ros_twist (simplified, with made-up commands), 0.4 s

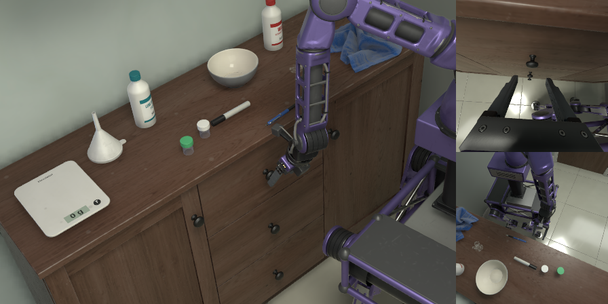R 257 -385 112, -8 -49 -87, -99 16 0, 60. Camera 1213 489 1372, -50 -56 -66, -68 73 -11

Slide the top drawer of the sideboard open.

twist: {linear: {x: 0.000, y: 0.000, z: -0.052}, angular: {x: 0.00, y: 0.00, z: 0.00}}
gripper: {position: 0.060}
